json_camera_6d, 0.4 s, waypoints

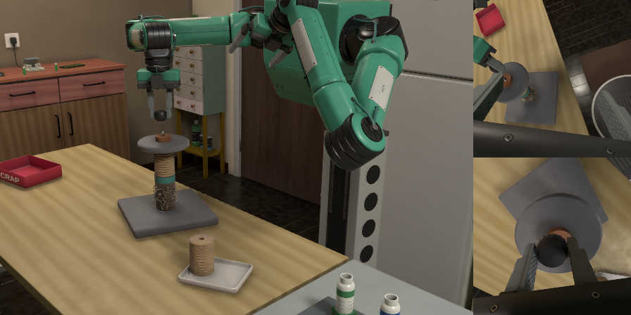R -208 -121 1511, 0 95 32, 100 0 -1, 35. L 43 -265 1433, -49 46 74, 87 26 41, 110. Base. Camera 659, 0 -95 -32
{"right": {"position": [-0.208, -0.121, 1.511], "rotation": [0.005, -0.320, 0.947, 1.000, -0.002, -0.005], "gripper": 0.035}, "left": {"position": [0.043, -0.265, 1.433], "rotation": [-0.001, -0.846, 0.533, 0.872, 0.260, 0.415], "gripper": 0.110}, "base": [0.000, 0.000, 0.000]}

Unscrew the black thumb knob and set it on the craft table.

{"right": {"position": [-0.238, -0.152, 1.606], "rotation": [0.317, -0.308, 0.897, 0.949, 0.099, -0.301], "gripper": 0.028}, "left": {"position": [0.033, -0.260, 1.437], "rotation": [-0.036, -0.848, 0.529, 0.869, 0.235, 0.436], "gripper": 0.110}, "base": [0.000, -0.001, 0.001]}
